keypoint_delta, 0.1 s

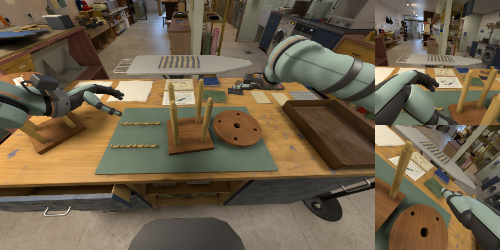R 202 290 361, -10 99 -10, 7 11 99, 24, tips 47 87 62, 23 120 81, 3 129 86. L -199 230 288, 73 65 21, 28 0 -96, 70, tips 12 2 104, 18 -81 105, 3 -80 105. Camera 511, 0 75 66, 100 0 0

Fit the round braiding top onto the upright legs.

R518560517494490471510503476t499500501i500501501m500500500 L500501500498499505501499496t500500500i500500500m500500500
